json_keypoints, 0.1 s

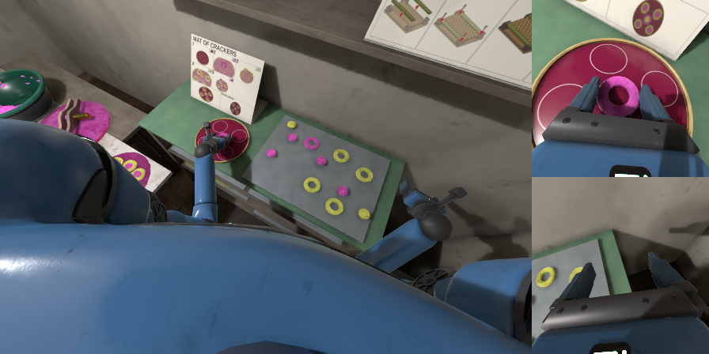R 442 -460 160, 73 -34 -59, -43 -91 0, 94. L 584 377 28, 80 12 -59, 14 -99 0, 70. Camera 89 15 772, 41 11 -91, 25 -97 0
{"right": {"points": [354.6, -418.8, 230.1, 466.7, -408.5, 159.5, 418.2, -511.7, 159.5]}, "left": {"points": [488.1, 363.1, 98.4, 590.6, 332.4, 27.8, 577.6, 421.6, 27.7]}}

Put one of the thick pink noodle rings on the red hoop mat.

{"left": {"points": [488.3, 363.0, 98.6, 591.5, 327.5, 27.9, 577.0, 426.6, 27.9]}}
